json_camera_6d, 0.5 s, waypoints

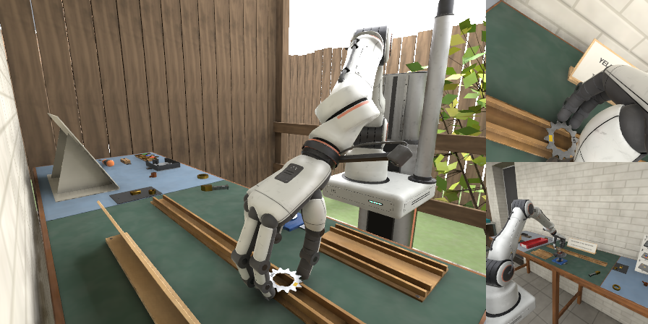R 67 183 435, -1 98 21, -89 9 -46, 56, tips 22 27 177, 34 104 178, 9 105 178, -14 57 94, -30 55 84. Base. Camera 302, -2 -97 -22
{"arm": {"position": [0.067, 0.183, 0.435], "rotation": [0.465, 0.188, -0.865, -0.885, 0.090, -0.456], "gripper": 0.056, "thumb": [0.022, 0.027, 0.177], "index": [0.034, 0.104, 0.178], "middle": [0.009, 0.105, 0.178], "ring": [-0.014, 0.057, 0.094], "little": [-0.030, 0.055, 0.084]}, "base": [0.000, 0.000, 0.000]}

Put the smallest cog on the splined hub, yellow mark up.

{"arm": {"position": [0.066, 0.177, 0.434], "rotation": [0.465, 0.188, -0.865, -0.885, 0.090, -0.456], "gripper": 0.040, "thumb": [0.022, 0.034, 0.176], "index": [0.033, 0.102, 0.178], "middle": [0.009, 0.102, 0.177], "ring": [-0.014, 0.057, 0.087], "little": [-0.029, 0.057, 0.078]}, "base": [0.001, 0.000, 0.001]}
